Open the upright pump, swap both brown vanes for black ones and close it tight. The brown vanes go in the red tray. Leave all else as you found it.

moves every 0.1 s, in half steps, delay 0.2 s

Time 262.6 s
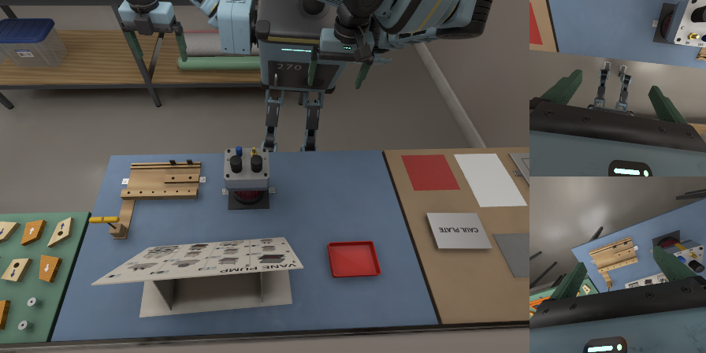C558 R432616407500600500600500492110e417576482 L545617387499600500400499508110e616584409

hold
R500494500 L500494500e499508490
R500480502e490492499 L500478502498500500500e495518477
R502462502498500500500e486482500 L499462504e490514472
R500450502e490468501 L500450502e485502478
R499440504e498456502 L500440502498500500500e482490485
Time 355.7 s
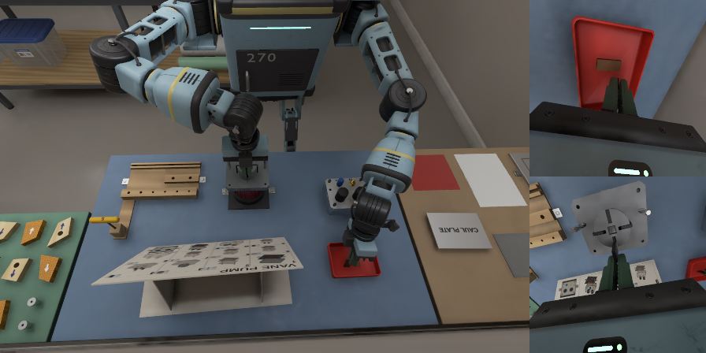C558 R489662347500600500600500505004e419599378 L567702295499594465498465406004e593629383

R500508498
R500506500
R500506500
R500508498
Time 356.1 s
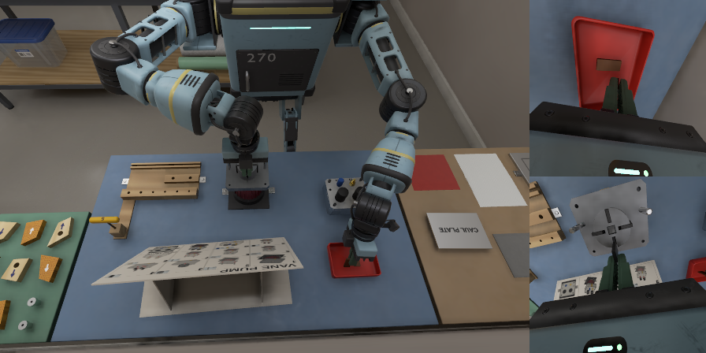C558 R489664347500600500600500505004e419600377 L567702295499594465498465406004e593629383

R500510498
R500512498
R500512498
R500512498
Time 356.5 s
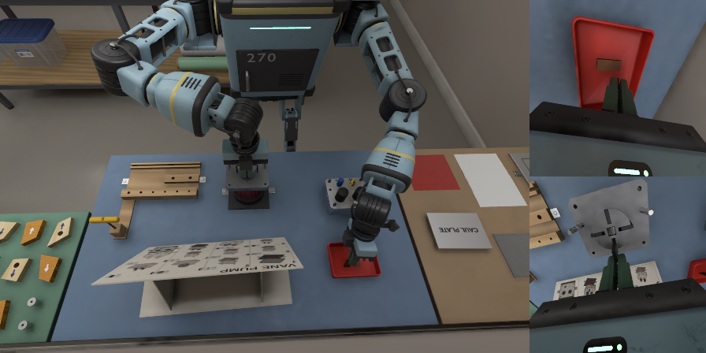C558 R489666347500600500600500505004e419601377 L567702295499594465498465406004e593629383

R500512498
R500512500
R500512500
R500512498
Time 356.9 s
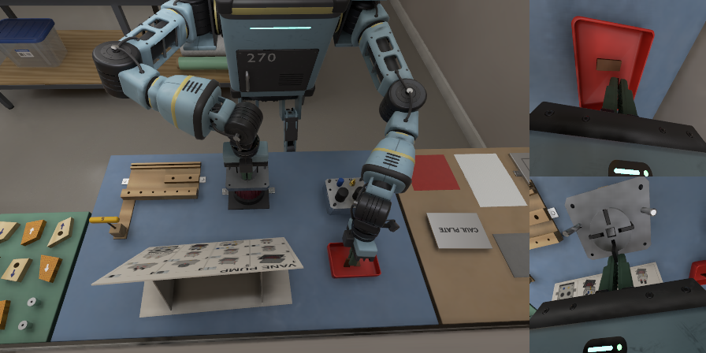C558 R489668347500600500600500505004e419602377 L567702295499594465498465406004e593629383

R500512498
R500512498
R500512500e500498500
R500512500
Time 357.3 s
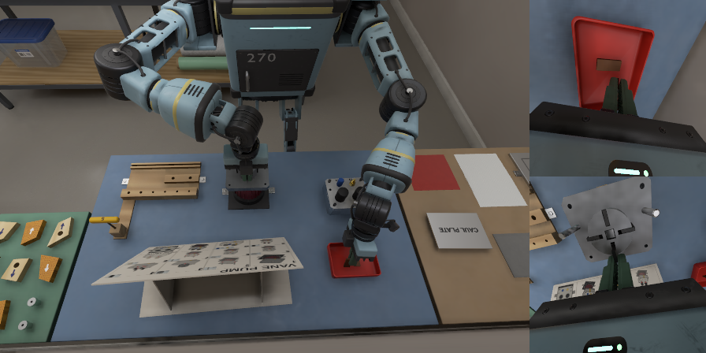C558 R489670347500600500600500505004e419604377 L567702295499594465498465406004e593629383

R500512498
R500512498
R500510498
hold
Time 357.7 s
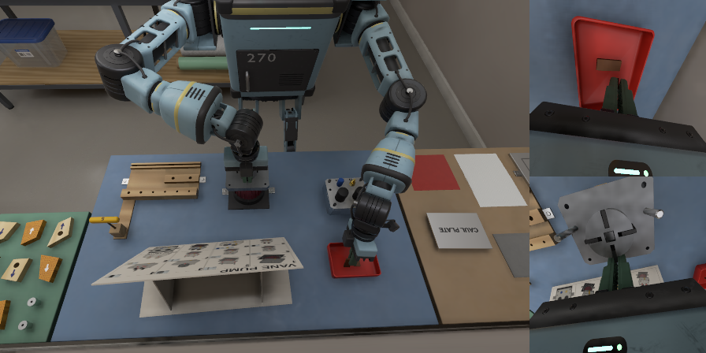C558 R489673347500600500600500505004e419604377 L567702295499594465498465406004e594629383

hold
hold
L500500500500500500500
hold
hold
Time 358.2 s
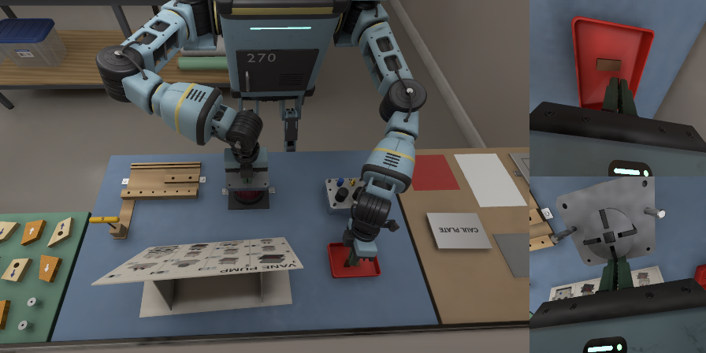C558 R489674347500600500600500505004e419605377 L567702295499594465498465406004e594629383

hold
R500500502498500500521 L500502500500500500511
hold
hold
